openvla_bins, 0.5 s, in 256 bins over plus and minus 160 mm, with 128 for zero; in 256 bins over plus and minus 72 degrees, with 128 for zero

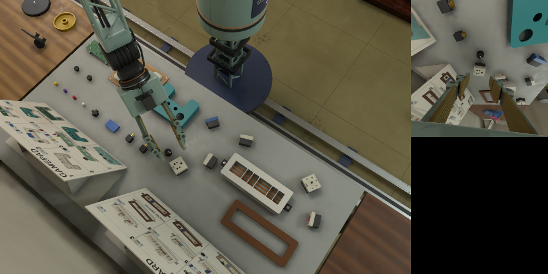R -112 34 1104, 35 79 50, 85 -50 18, 63. Base. Camera 1124, -3 -39 -92

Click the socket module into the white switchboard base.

136 150 143 128 127 127 92 128 128 128
